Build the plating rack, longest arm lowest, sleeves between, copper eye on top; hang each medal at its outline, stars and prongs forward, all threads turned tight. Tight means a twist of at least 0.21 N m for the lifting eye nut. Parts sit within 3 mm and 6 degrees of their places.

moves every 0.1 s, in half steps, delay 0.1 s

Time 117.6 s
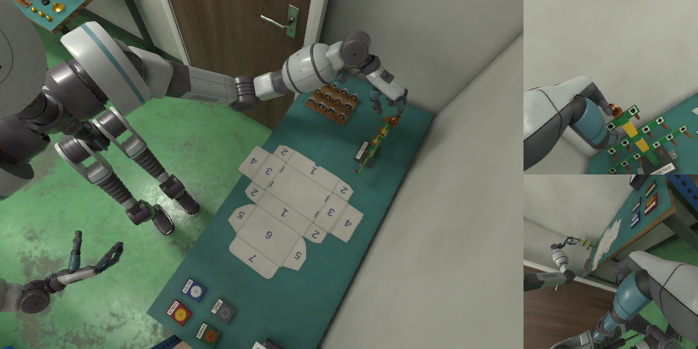C570 R349774287526502597593527475119t521486652i530630654m506630655e229692246 L607724387531592478425538555024t521475653i522414655m508446593e481748423

L497502469i499493500
L487500471
L477498481
L471498492
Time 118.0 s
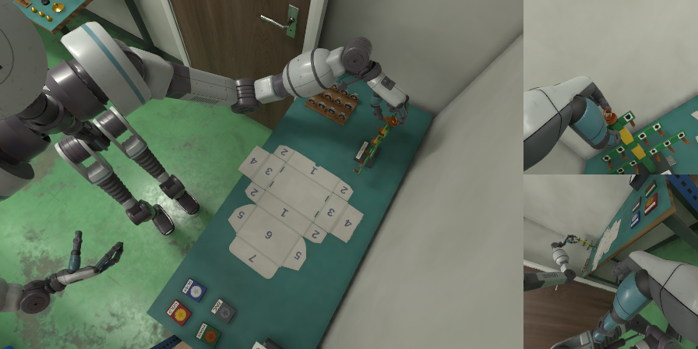C570 R349774287526502597593527475119t521486652i530630654m506630655e229692246 L606724381531592478425538554029t521475653i521405655m508446593e481748421

L473500505i500504500
L475500513i500506500
L483500522i501507499
L491500527i501508499
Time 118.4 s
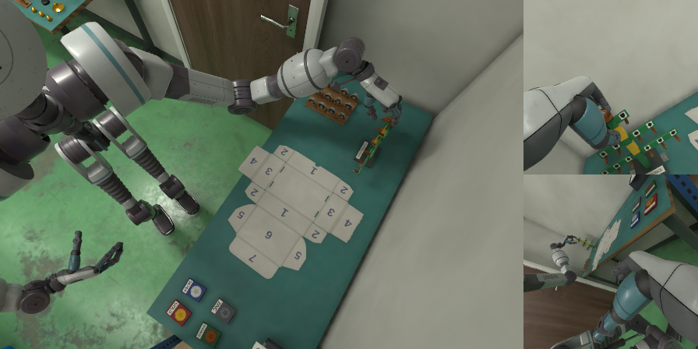C570 R349774287526502597593527475119t521486652i530630654m506630655e229692246 L601724382531592478426538555030t521475653i521404655m508446593e478751421

L502500529i501509499e501498506
L512500528i500507499e508492502
L523500521i499504500
L529500513
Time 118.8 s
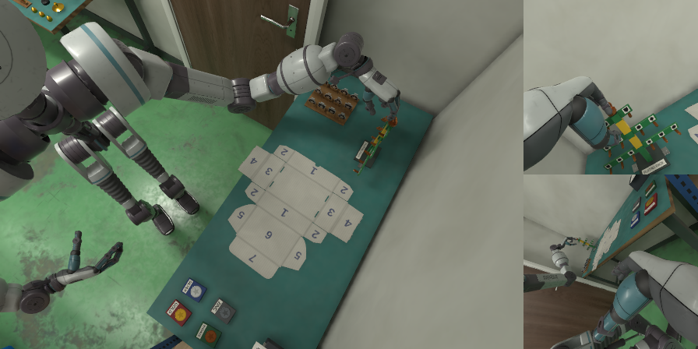C570 R349774287526502597593526475119t521486652i530630654m506630655e229692245 L602724388531592478426538555025t521475653i523414654m508446593e477751423

L529502498i499498501
L527502486i498495501
L520502478i498493501
L511502472i498493500
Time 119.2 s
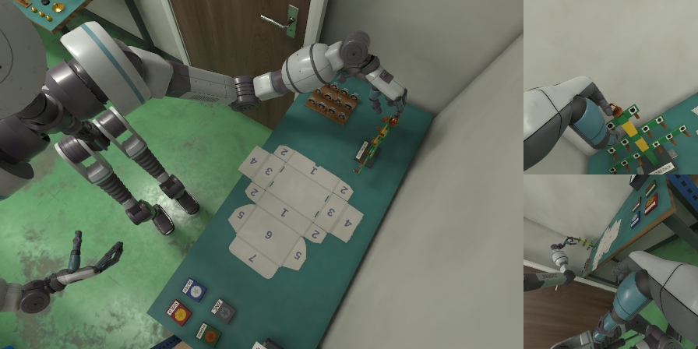C570 R349774287526502597593527475119t521486652i530630654m506630655e229692246 L607724388531592477426538555024t521475653i523416654m508446593e480748423

L500502469i498493500
L489500471
L479498478i499497500
L474498488
